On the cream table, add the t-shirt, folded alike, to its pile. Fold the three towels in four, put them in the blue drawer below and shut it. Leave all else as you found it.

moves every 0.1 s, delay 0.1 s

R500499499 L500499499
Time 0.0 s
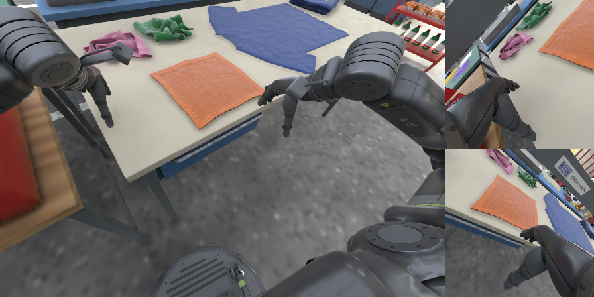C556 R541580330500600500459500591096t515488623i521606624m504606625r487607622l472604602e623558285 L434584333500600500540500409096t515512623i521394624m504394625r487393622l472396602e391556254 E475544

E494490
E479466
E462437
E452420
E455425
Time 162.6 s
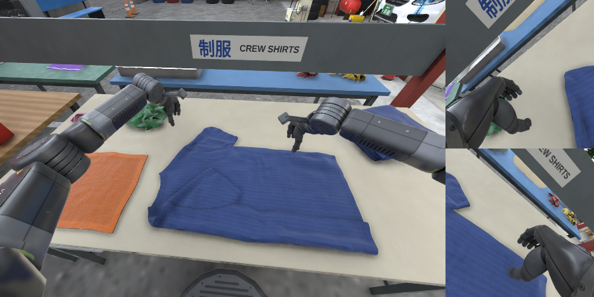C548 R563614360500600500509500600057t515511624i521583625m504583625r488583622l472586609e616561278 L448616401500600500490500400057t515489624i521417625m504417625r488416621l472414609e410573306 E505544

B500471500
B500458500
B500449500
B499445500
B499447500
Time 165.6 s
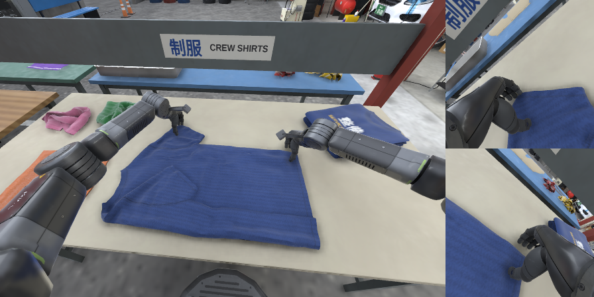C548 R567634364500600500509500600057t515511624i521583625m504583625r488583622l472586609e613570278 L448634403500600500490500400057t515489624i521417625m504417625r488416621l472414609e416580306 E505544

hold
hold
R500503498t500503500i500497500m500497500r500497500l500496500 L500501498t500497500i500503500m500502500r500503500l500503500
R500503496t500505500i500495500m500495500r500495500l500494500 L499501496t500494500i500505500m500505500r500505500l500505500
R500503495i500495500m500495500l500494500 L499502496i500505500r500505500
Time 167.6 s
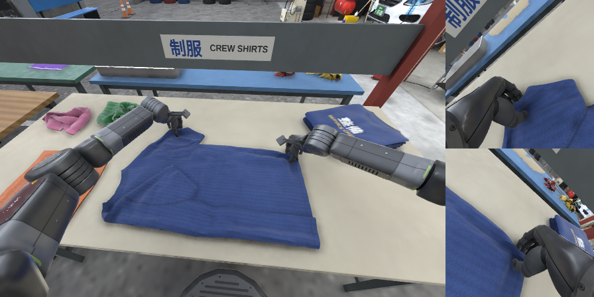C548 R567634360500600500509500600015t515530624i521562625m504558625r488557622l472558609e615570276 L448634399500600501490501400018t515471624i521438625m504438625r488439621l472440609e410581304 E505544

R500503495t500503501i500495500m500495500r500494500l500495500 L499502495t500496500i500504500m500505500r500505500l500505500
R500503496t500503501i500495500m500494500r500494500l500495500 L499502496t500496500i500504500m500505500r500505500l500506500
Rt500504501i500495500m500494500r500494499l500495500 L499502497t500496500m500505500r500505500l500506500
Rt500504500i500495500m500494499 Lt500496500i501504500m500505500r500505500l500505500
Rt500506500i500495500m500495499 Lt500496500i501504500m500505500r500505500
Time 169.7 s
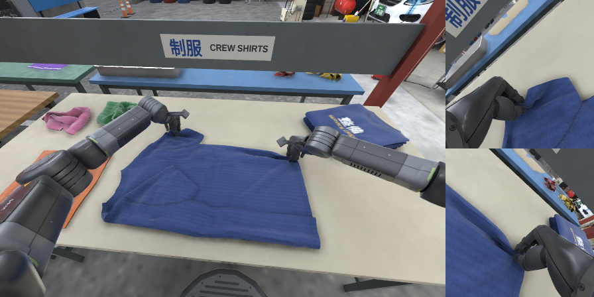C548 R566633357500600500509500600000t514538624i521551626m505550627r488547621l472549609e617569274 L447630395500600500490500400000t515462625i522449626m503452626r488453622l472451609e405579301 E505544

R500484493 L498468482
R499487493 L498472481
R499490493501500500500 L498475480499500500500
R500491492502500500500 L498478478
R499491491503500500500 L498478475
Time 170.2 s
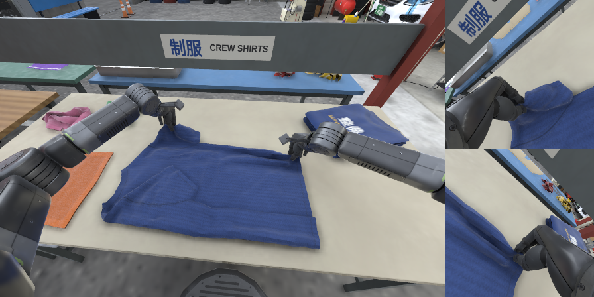C548 R566627354500600501510499600000t514538624i521551626m505550627r488547621l472549609e619567272 L446616386500600500490500400000t515462625i522449626m503452626r488453622l472451609e396575298 E505544

R499491489504500500500 L498479472
R499492488505500499500e507495492 L497480470
R499494488505500499500e506497492 L497482469
R499495488504500500500 L497485468
R499497488504500500500 L497488467
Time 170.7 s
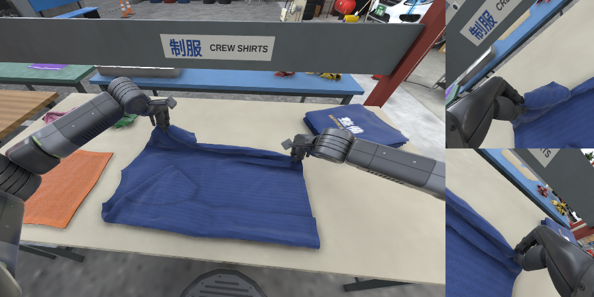C548 R566623350501600508509492599000t514538624i521551626m505550627r488547621l472549609e622566269 L445607373500600500490500400000t515462625i522449626m503452626r488453622l472451609e389572292 E505544

R499497488504500500500 L497492467
R499498489504500499500 L497495468e483493483
R499499490504500499500 L496501467
R499501490505500500500 L496505467
R500502490505500500500 L496509467
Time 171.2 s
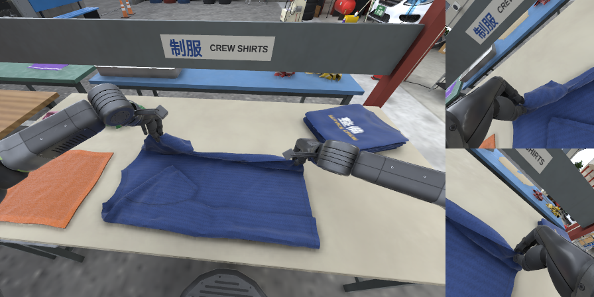C548 R565623345502599516509484598000t514538624i521551626m505550627r488547621l472549609e625567264 L443604355500600500490500400000t515462625i522449626m503452626r488453622l472451609e378569281 E505544

R500503490505500499500 L497512468
R499504491504500499500 L497515468
R499505491504500500500 L497516469
R500504491505500500500 L498516471
R500505491505500500500 L498517474
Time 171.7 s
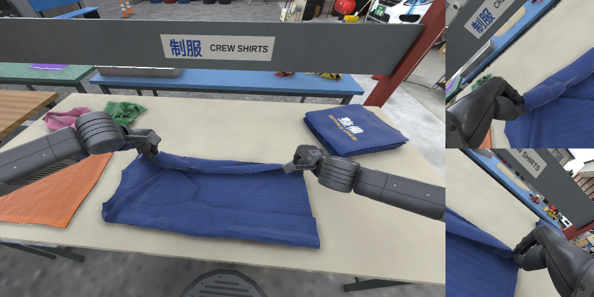C548 R565625341502597524509475596000t514538624i521551626m505550627r488547621l472549609e626570260 L441611339500600500490500400000t515462625i522449626m503452626r488453622l472451609e372569271 E505544

R499506492504500499500 L498520476
R499507492504500499500 L498523477
R500508493504500500500 L498525478
R500508493504500500500 L499525481
R499506495503500500500 L499520486
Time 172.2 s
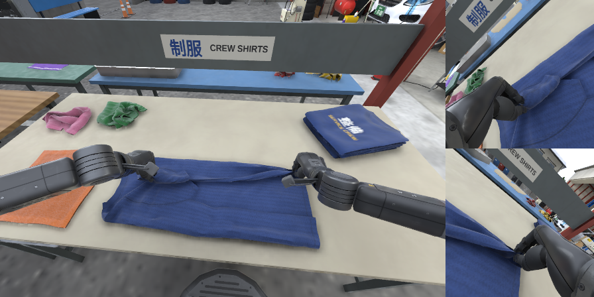C548 R565628337503595532509468594000t514538624i521551626m505550627r488547621l472549609e627573257 L440623327500600500490500400000t515462625i522449626m503452626r488453622l472451609e368569263 E505544

R500504497502500500500 L500513491
R500502498 L500506496
hold
hold
hold
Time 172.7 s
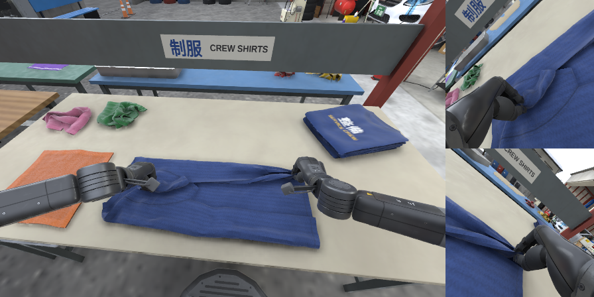C548 R564630336503594534509466593000t514538624i521551626m505550627r488547621l472549609e627574256 L440628324500600500490500400000t515462625i522449626m503452626r488453622l472451609e368570262 E505544

hold
hold
R501500501
L501500500
hold
hold
L500499500
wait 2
R500500498498500500500t507541477i497478489m500487492r499503501l499502501 L500500498499500500500t506456475i497524488m502511493r499497501l500498500
R500500496496500500500t503519491i499497497m499504498r499510501l497512502 L500500496498500500500t503480490i499501498m501495498r498485502l497488502
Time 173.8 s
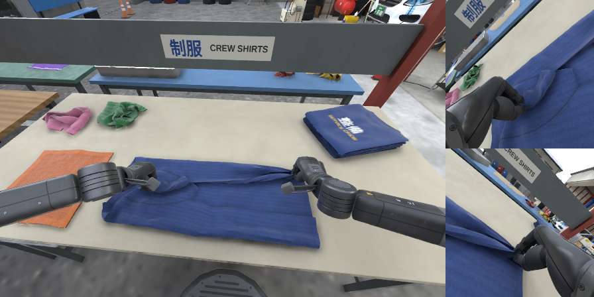C548 R564630336503594534509466594000t514538624i521551626m505550627r488547621l472549609e627574257 L440628324500600500490500400000t515462625i522449626m503452626r488453622l472451609e368570262 E505544

R500499495494500500500t501487500i500521501m498524499r498528502l499529501e501492503 L500500494496500500500t500514499i500480500m500479500r498473502l499471501
R500499493492500501500t500471500i500527500m498534500r500534501l501531500 L500500492495500501500t500530500i500473500m500469500r499467500l500469500
R500500492491500501500t501465501i499525499m499527499r501524499l503523498 L500500491495500501500t500536500i499471498m501473499r501478498
R499500491491500501500t500479500i499517498m500513498r502512498l502511498 L500501490495500500500t500521500i499483499m501483499r502488498l502489498
R499499490492500501500t500494500i500508500m500502499 L500500490495500500500t500506499i500494499m501494499
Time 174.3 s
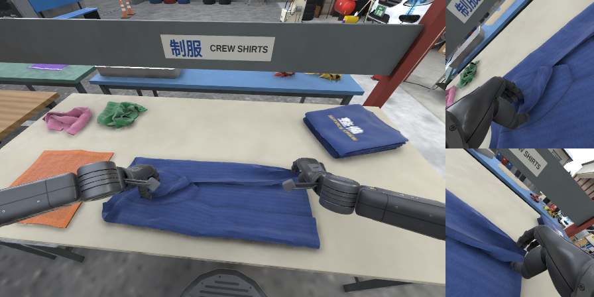C548 R564631332502598521510478597053t515512624i521578625m504583626r487581622l472582610e627571258 L440629320499600492490492401053t515488625i521419625m504420625r486419622l471418610e368569262 E505544

R499499489492500501500i500503500 L501499489495500501500t500499500m500499500l501498499
R499500488494500500500 L502499488496500501500
R499500487496500500500 L502499487496500500500
R499501485496500500500 L503499486497500500500
R499500484496500500500 L504499485497500500500
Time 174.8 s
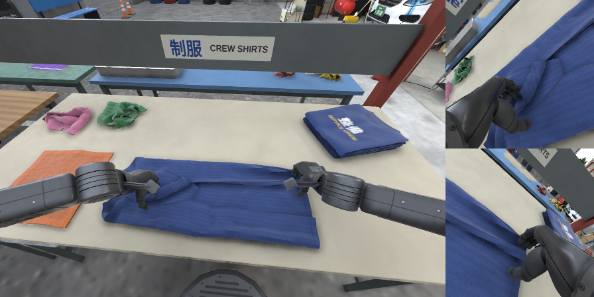C548 R564631326501599511510489599058t515510625i521583625m504583626r488583622l472585609e628570256 L440629314499599485490485402057t515489624i521417625m504417625r488416622l472415609e368569262 E505544

R499500485496500501500 L504499485497500500500
R499500486497500501500 L504499485497500500500
R499500487497500500500 L504499486497500501500
R499500489496500500500 L503499488496500501500
R499500492496500500500 L503498491
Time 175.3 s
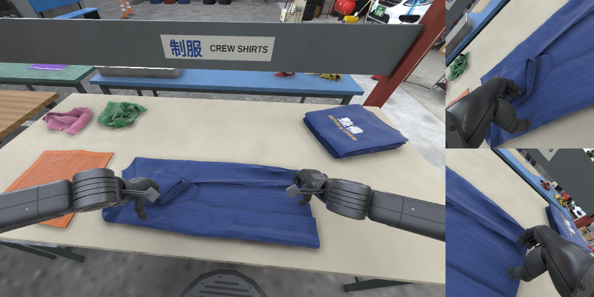C548 R563631318501600504510495599058t515510625i521583625m504583626r488583622l472585609e629569254 L442629306498598480491480403057t515489624i521417625m504417625r488416622l472415609e368569262 E505544

R500499495497500500500 L502498494497500500500
R500499497498498500500 L502498496497502500500
R500498499499497501500 L501497498498503500500
R499495501499497500500 L500495499499503500500
R498493501500497500500 L500494499500503500500
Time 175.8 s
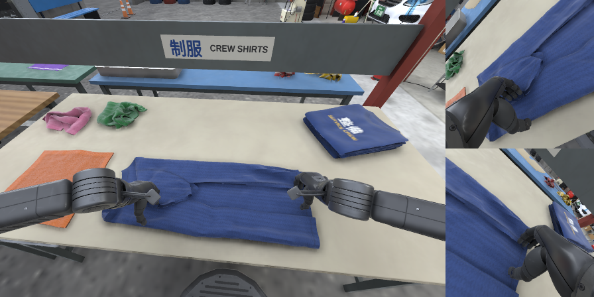C548 R563631316500600500507500600058t515510625i521583625m504583626r488583622l472585609e630568254 L443628303497597475488475404057t515489624i521417625m504417625r488416622l472415609e368569262 E505544

R498491501500496500500 L500492499499504500500
R498490500500496500500 L500491499499504500500
R497487501500496500500 L500490499499504500500
R497486502500496500500e501491502 L500489499499504500500
R497484503500496500500 L500487499499504500500
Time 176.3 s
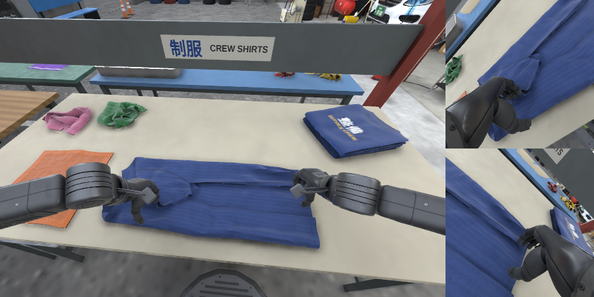C548 R561626317500600500500500600058t515510625i521583625m504583626r488583622l472585609e630565254 L443624303495597474482474405057t515489624i521417625m504417625r488416622l472415609e367566262 E505544

R496483503500496500500 L500487499499504501500
R496482503500496500500 L500487500499504501500
R496483504500497500500 L501487501500503500500
R497485504500497500500 L500488501500503500500
R498489503 L500491500e499493501
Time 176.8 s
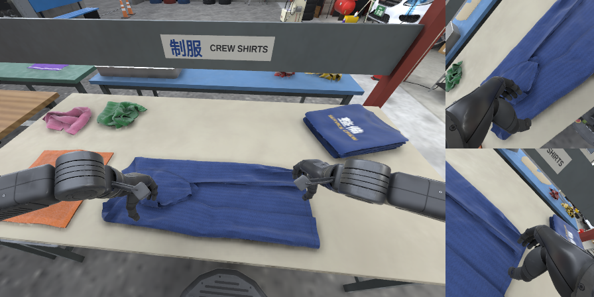C548 R559617318500600500494500600058t515510625i521583625m504583626r488583622l472585609e630562255 L443617303493596474476473407057t515489624i521417625m504417625r488416622l472415609e367564262 E505544

R499494501 L500495500499501500500
R500497501
hold
hold
hold
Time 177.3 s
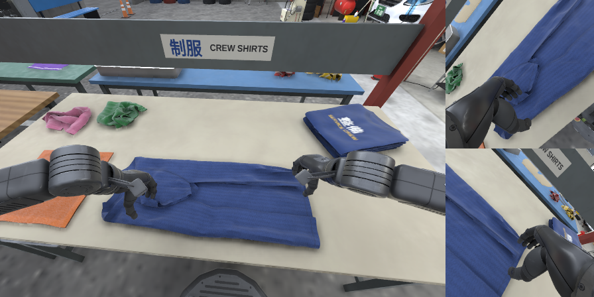C548 R559615319501600500493500600058t515510625i521583625m504583626r488583622l472585609e630561255 L443615303493596473474472408057t515489624i521417625m504417625r488416622l472415609e367563262 E505544

R492500503500496500500 L502499500501503499500
R483500507500492500500 L505500500501507499500
R473499513500488500500 L508500502502512498500
R467499516500485500500e484501529 L510501503502516497500
R462499518500483501500e482500531 L510500503502518496500
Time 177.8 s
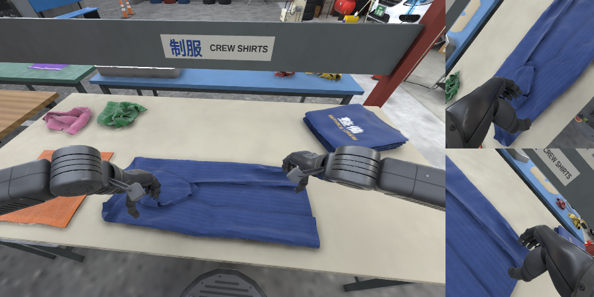C548 R549615324501600500477500597058t515510625i521583625m504583626r488583622l472585609e625562264 L446615304491597477459475412057t515489624i521417625m504417625r488416622l472415609e367563262 E505544

R462500517500482501500e480500530 L511500503502517496500
R462500517500482500500 L511500503502517497500
R462499517500482500500 L512500502502517497500
R462499517501483500500 L511500503503517497500
R463499517501483501500 L511500503503517496500
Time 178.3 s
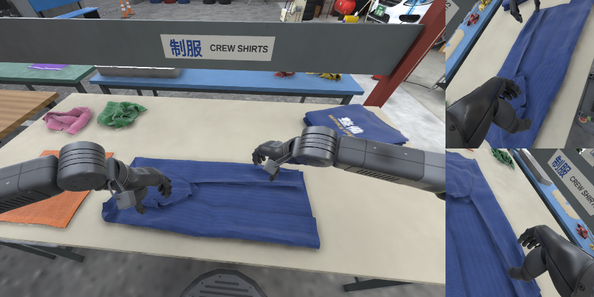C548 R531615332501600499450501586058t515510625i521583625m504583626r488583622l472585609e617563277 L451616305490598482435480427057t515489624i521417625m504417625r488416622l472415609e368564263 E505544

R463499517500483501500 L511500502502517497500
R463498517500483500500 L511500502502518497500
R463499517501483500500e469497524 L511500503502517497500
R462499517501482501500e467497523 L511500502502517496500
R463499517500483501500 L511500502502517496500
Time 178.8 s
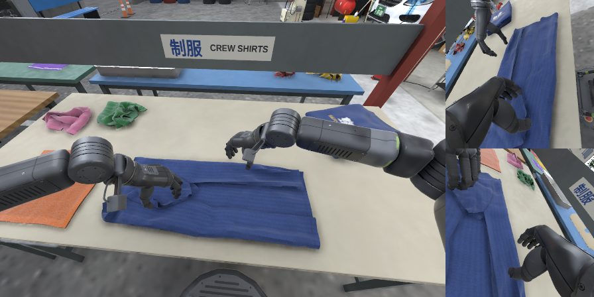C548 R511615341501600500426501567058t515510625i521583625m504583626r488583622l472585609e602563291 L457617307492599489415487450057t515489624i521417625m504417625r488416622l472415609e369567266 E505544

R463499517500483500500 L511500502503518497500
R463499517501483500500 L511500502503517497500
R463499516501482501500 L511500502502517497500
R463499516501482501500 L511500502502517497500
R463499517501482500500 L512500503503518497500
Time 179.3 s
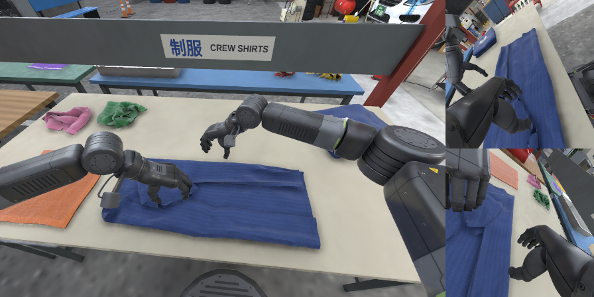C548 R489615352500600500407500537058t515510625i521583625m504583626r488583622l472585609e577565302 L463617309496600496402495482057t515489624i521417625m504417625r488416622l472415609e373571272 E505544

R463499517501483500500 L511500502503518497500
R464498516501483500500 L511500502502517497500
R471498513501486500500 L509499501501513497500
R480499509501490500500 L507499501501510498500
R491499505
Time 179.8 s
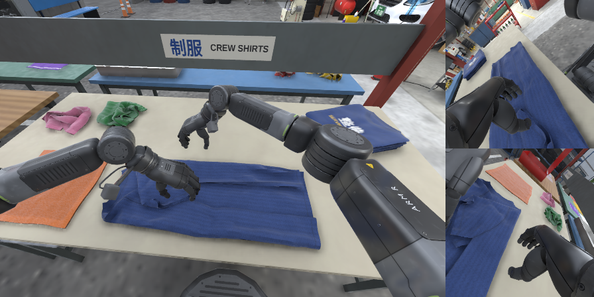C548 R473615359501600500401501511058t515510625i521583625m504583626r488583622l472585609e552566305 L468618310500600500400500508057t515489624i521417625m504417625r488416622l472415609e378574277 E505544

R498499501
R502498500500500500500
R501499499
hold
hold
